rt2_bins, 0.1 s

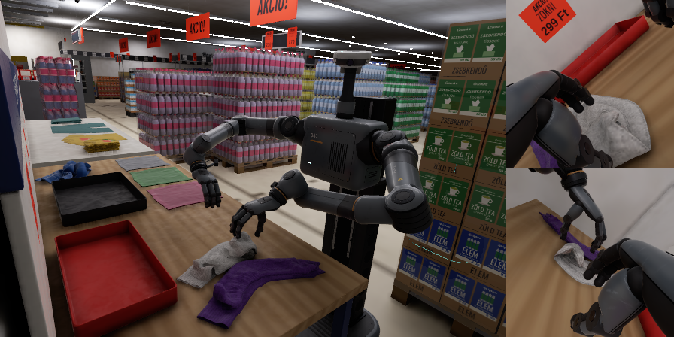R 497 -215 91, 6 34 -94, 18 92 35, 50, tips 17 13 123, 27 80 125, 6 80 125, -16 80 121. L 496 -7 67, 30 -6 -95, -93 18 -31, 71, tips 17 -3 123, 28 -91 124, 6 -91 124, -17 -91 121. Base. Camera 1026 654 537, -61 -74 -29, -78 63 4

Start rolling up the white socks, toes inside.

0 128 128 128 128 128 128 121 128 128 128 128 128 128 128 128 128 128 128 128 128 128 125 128 128 128 64 128 128 128 128 128 128 128 128 128 128 128 128 128 128 128
